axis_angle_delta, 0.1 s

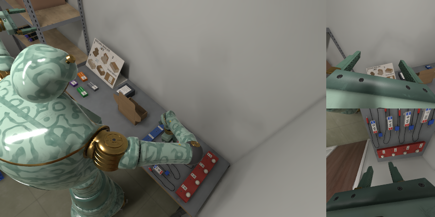R 367 -384 392, -13 -37 -92, 98 -18 -7, 44. L 391 631 736, 95 -29 -7, -30 -86 -41, 110. Base. Camera -157 -426 1394, 58 18 -80, 49 -85 17

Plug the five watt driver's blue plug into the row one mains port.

right position: -1.2 -4.6 0.8; rotation: -0.82 -0.23 -0.52 7.6
left position: 0.0 0.0 0.0
base: 0.0 0.0 0.0
